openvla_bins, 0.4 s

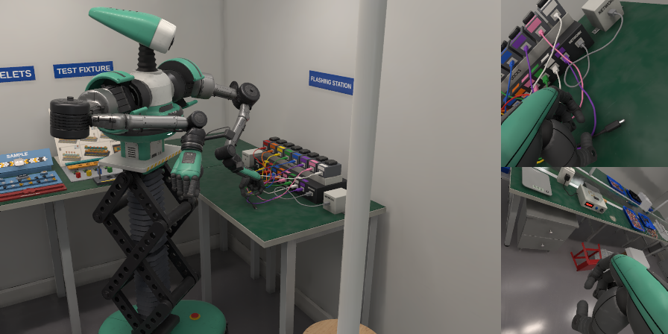R -154 93 1318, 0 95 32, -12 32 -94, 8, tips 17 30 106, 18 64 108, 6 43 74, -10 40 66, -21 39 60. L 7 119 1914, 1 94 33, -92 14 -38, 7, tips 18 -31 106, 18 -63 108, 6 -44 75, -10 -41 66, -21 -39 59. Base. Camera 763, 0 -95 -32

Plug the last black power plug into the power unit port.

128 128 128 128 128 128 23 128 128 128 128 128 128 128 128 128 128 128 128 128 128 128 128 132 129 129 135 131 19 128 128 128 128 128 128 128 128 128 128 128 128 128 128 128 128 128 128
